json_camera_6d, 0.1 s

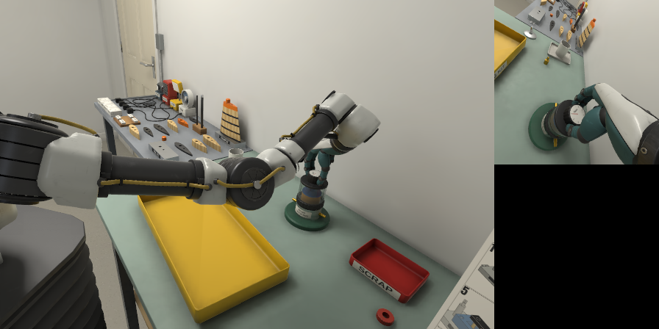R 197 34 834, -8 88 47, -29 -47 83, 37, tips 15 20 124, 24 72 125, 6 72 125, -10 43 56, -22 42 51. Base. Camera 552, 8 -88 -47
{"arm": {"position": [0.197, 0.034, 0.834], "rotation": [-0.954, 0.068, -0.293, -0.290, -0.468, 0.835], "gripper": 0.037, "thumb": [0.015, 0.020, 0.124], "index": [0.024, 0.072, 0.125], "middle": [0.006, 0.072, 0.125], "ring": [-0.010, 0.043, 0.056], "little": [-0.022, 0.042, 0.051]}, "base": [0.000, 0.000, 0.000]}

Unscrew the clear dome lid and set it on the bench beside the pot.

{"arm": {"position": [0.197, 0.034, 0.835], "rotation": [-0.963, 0.052, -0.266, -0.259, -0.470, 0.844], "gripper": 0.024, "thumb": [0.015, 0.023, 0.124], "index": [0.024, 0.071, 0.125], "middle": [0.006, 0.071, 0.125], "ring": [-0.011, 0.043, 0.056], "little": [-0.022, 0.041, 0.051]}, "base": [0.000, 0.000, 0.000]}
